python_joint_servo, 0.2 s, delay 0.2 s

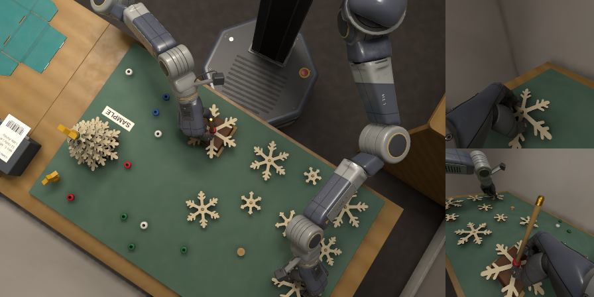R joints 48 56 -86 118 45 -65 56, 429 -15 70, -8 41 -91, 96 29 4, 9, tips 16 29 124, 16 61 125, 6 44 68, -10 41 61, -22 40 55. L joints 38 68 -72 56 22 -67 100, 712 384 33, 42 -11 -90, -34 -94 -4, 15, tips 15 -26 124, 15 -68 126, 7 -44 71, -10 -40 63, -21 -39 57. Torso joints 513. Base. Camera 582 96 1173, -11 -5 -99, -44 90 0
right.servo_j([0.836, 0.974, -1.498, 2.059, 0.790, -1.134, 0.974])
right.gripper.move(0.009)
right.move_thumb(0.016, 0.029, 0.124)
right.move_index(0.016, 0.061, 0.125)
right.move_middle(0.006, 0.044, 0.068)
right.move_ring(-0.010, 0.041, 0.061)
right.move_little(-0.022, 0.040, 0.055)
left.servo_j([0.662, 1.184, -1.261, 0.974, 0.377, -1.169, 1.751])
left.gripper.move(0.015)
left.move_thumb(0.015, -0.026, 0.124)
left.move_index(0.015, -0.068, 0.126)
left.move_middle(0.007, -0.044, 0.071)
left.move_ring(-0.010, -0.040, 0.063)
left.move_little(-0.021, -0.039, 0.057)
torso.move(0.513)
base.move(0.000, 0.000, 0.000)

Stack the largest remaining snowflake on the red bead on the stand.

right.servo_j([0.838, 0.974, -1.497, 2.066, 0.790, -1.138, 0.977])
right.gripper.move(0.014)
right.move_thumb(0.016, 0.024, 0.124)
right.move_index(0.015, 0.065, 0.125)
right.move_middle(0.006, 0.044, 0.069)
right.move_ring(-0.010, 0.041, 0.062)
right.move_little(-0.021, 0.040, 0.055)
left.servo_j([0.699, 1.225, -1.255, 1.075, 0.430, -1.234, 1.707])
left.gripper.move(0.001)
left.move_thumb(0.015, -0.029, 0.124)
left.move_index(0.016, -0.062, 0.125)
left.move_middle(0.006, -0.044, 0.070)
left.move_ring(-0.010, -0.041, 0.062)
left.move_little(-0.021, -0.039, 0.056)
